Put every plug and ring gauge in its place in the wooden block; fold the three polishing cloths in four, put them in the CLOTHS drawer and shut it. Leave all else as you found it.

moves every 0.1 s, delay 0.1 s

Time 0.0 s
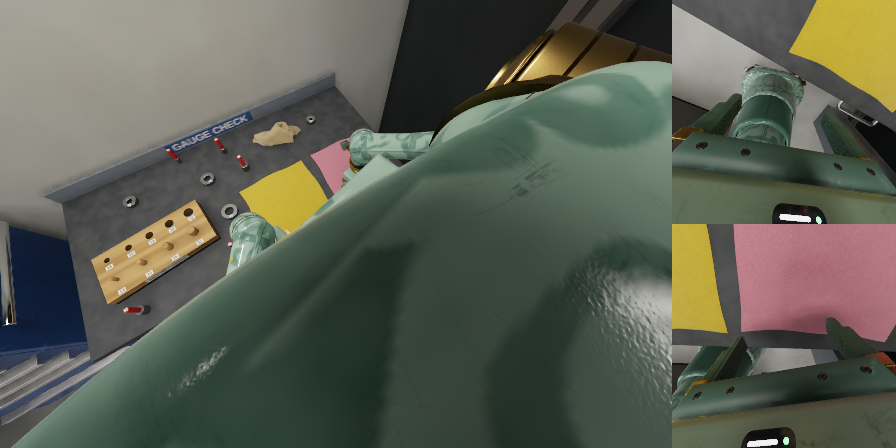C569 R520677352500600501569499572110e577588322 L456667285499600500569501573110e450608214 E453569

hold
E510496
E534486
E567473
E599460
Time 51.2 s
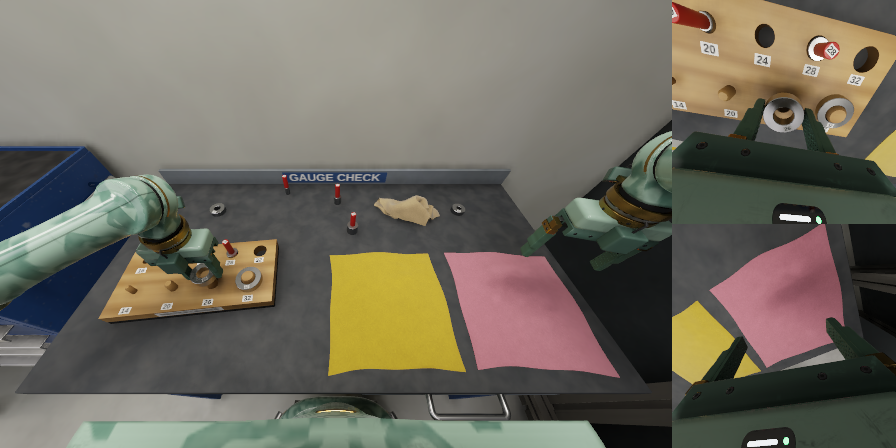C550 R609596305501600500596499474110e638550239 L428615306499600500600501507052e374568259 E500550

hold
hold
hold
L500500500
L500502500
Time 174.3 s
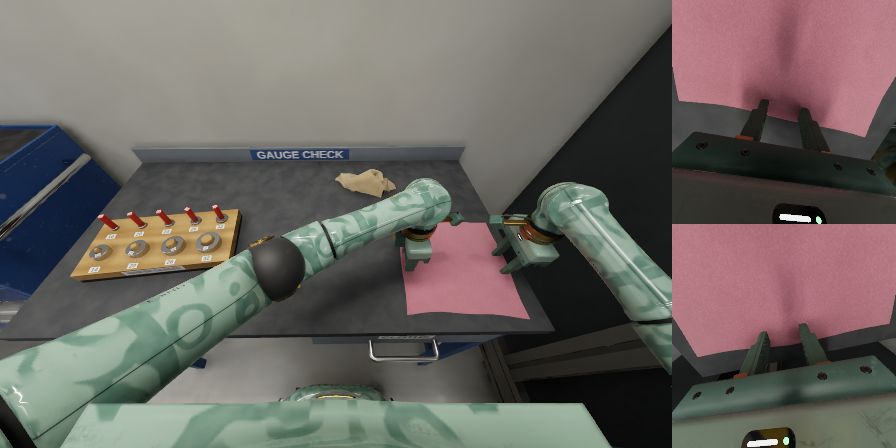C552 R608632318500600500504500600042e621586247 L547631320510599500496500400042e477576286 E500552

hold
hold
R500505499500500500490 L500501501500500500490
R500505499500500500490
R500505500500500500490
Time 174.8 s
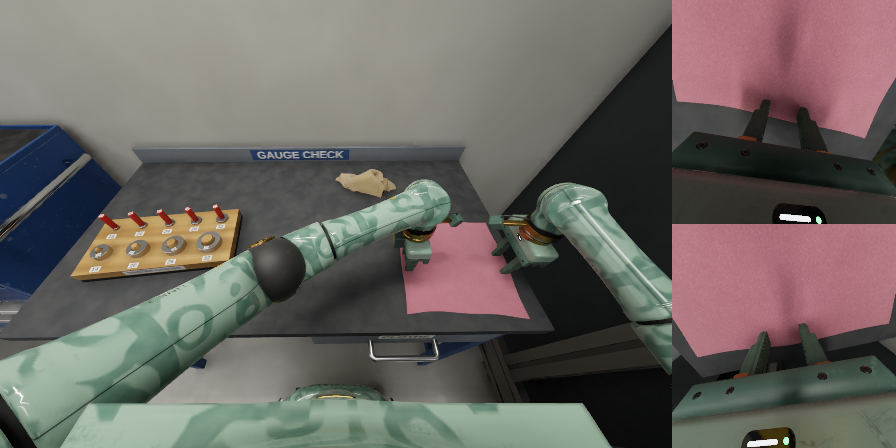C552 R608632318500600500504500600034e621586247 L547632320511599500496500400033e478577286 E500552

hold
R500505500500501501508
hold
R500505499499500500490 L500501500500500500490
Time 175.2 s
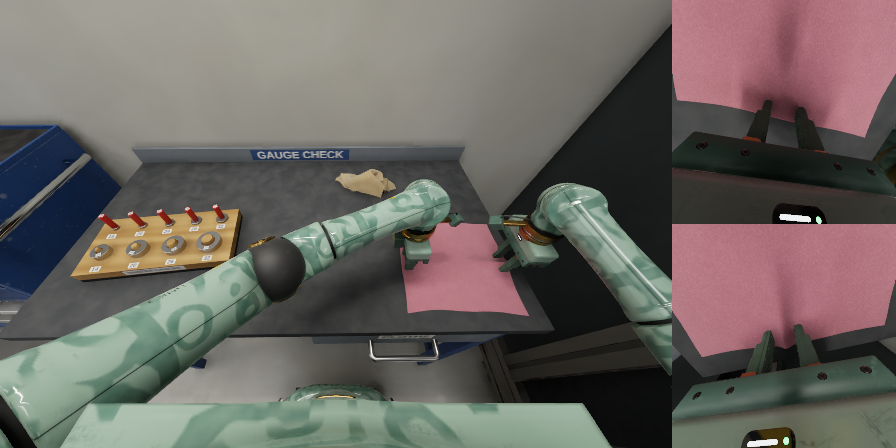C552 R608632318500600501505499600033e621586247 L547632320511599500496500400033e478576286 E500552

R500505499499500500490 L500501500500500500490
R500505499500500500500 L500501500500500500490
R500505499
L501501500500500500509
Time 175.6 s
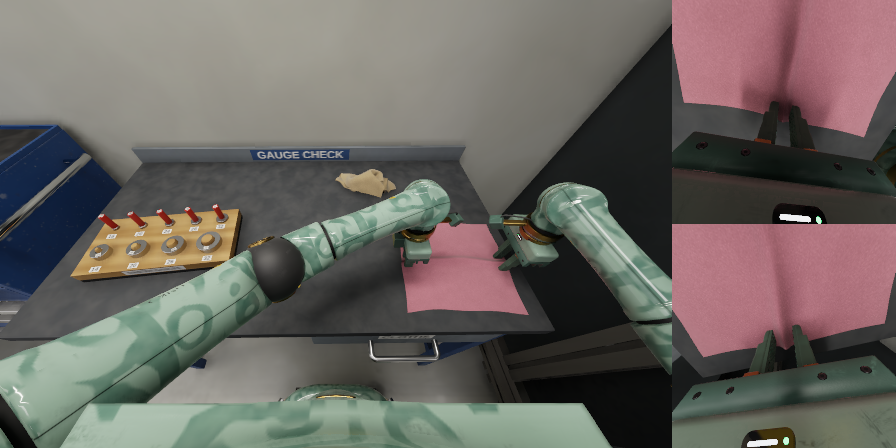C552 R608632318500600500504499600024e621586247 L547632320511599500496500400016e477577286 E500552

hold
hold
R500505499500500501490 L501501499500500500490
R500505499500500501490 L501501500500500500490
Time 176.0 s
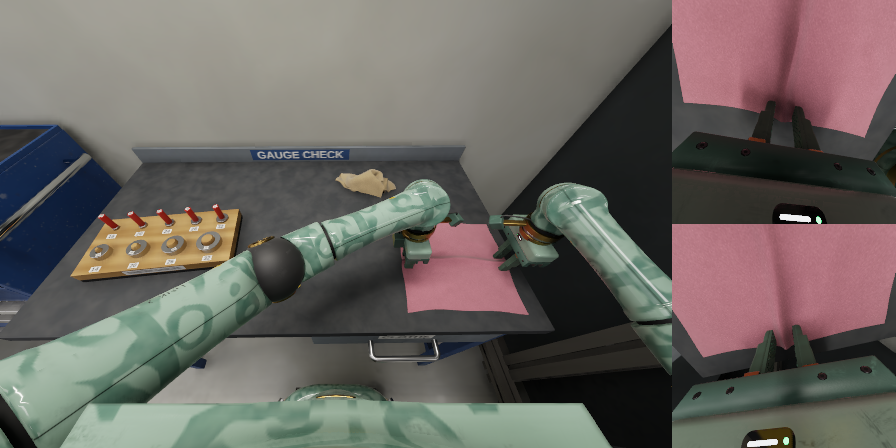C552 R608632318500600500504500600024e621586247 L547632320511599500496500400025e478577286 E500552

R500505500499500500496
R500505500 L500501500
hold
hold
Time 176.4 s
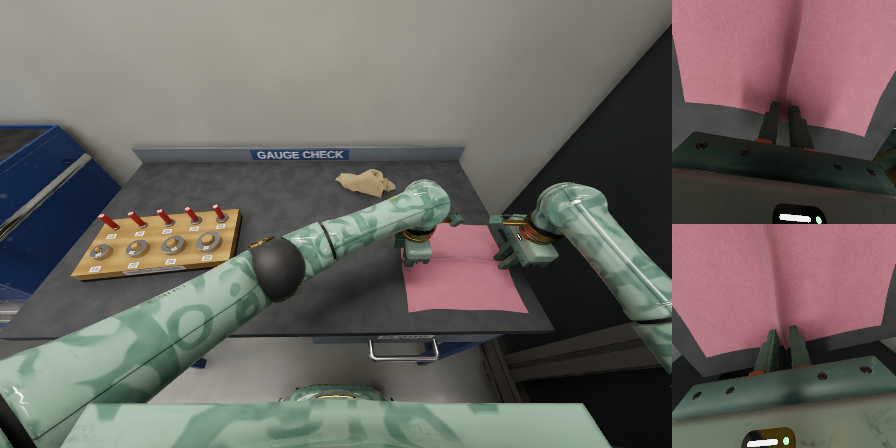C552 R608632318500600500504500600016e621586247 L547632320511599500496500400015e477577286 E500552

R500500500 L500500500
hold
hold
L500500500
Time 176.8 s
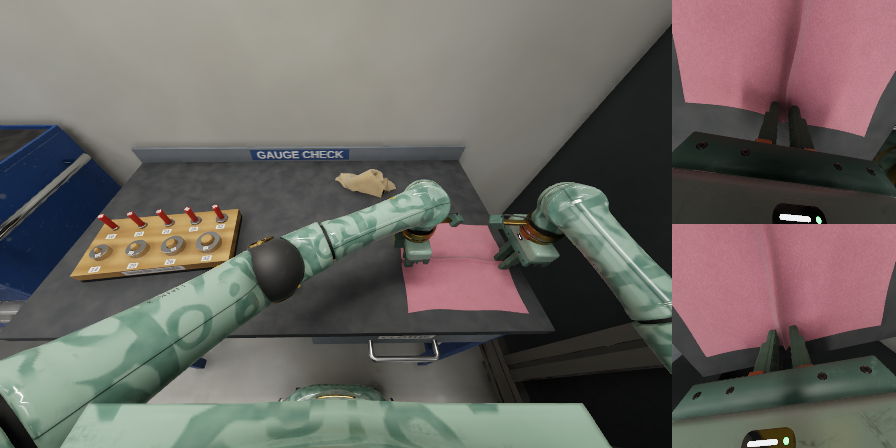C552 R608632317500600500504500600017e621586247 L547632320511599500496500400015e477577286 E500552

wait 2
R500501500 L500501500
R500502500500500500492 L500502500500500500492
R500502500500500500492 L500502500500500500492
R500502500500500500495 L500502500500500500494
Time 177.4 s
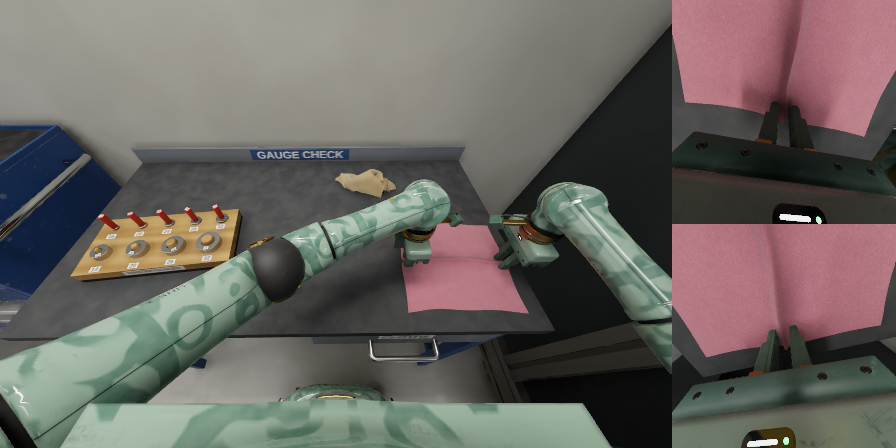C552 R608632318500600500504500600008e621586247 L547632320511599500496500400005e477577286 E500552

hold
hold
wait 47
R500495500 L499494500
R499488501 L498486501
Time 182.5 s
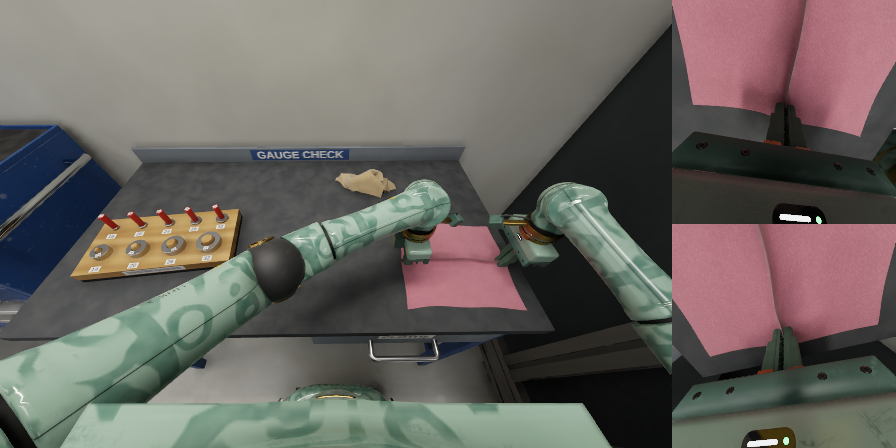C552 R608632318500600500504500600003e621585247 L547631320511599500496500400003e477577286 E500552

R497479502 L497479502
R495474502 L495475502
R494473503 L493473502
R493473504500499500500 L492473502500499500500
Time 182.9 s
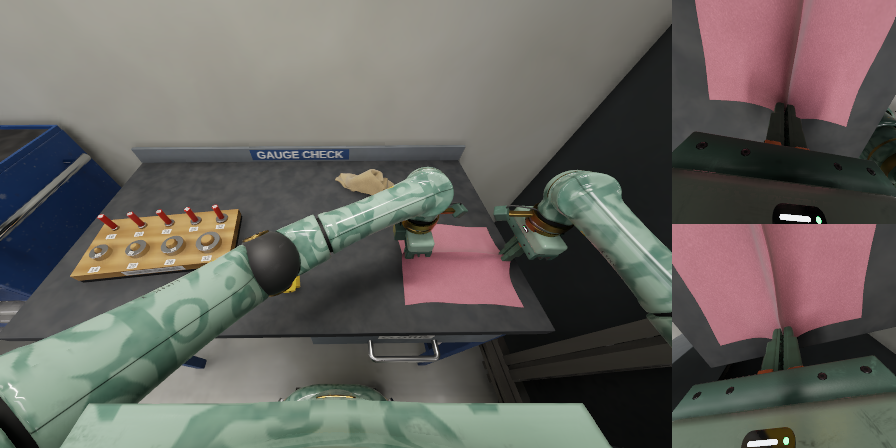C552 R606622319500600500505500600003e624579250 L545622321511599500496501400003e474574289 E500552

R491474506500498500500e502488513 L491475502500498500500
R490475507500497500500e500489515 L490475502500497501500
R489477507500496500500e500489515 L489477499500497501500
R488479506500496500500e500489514 L488480497499496500500
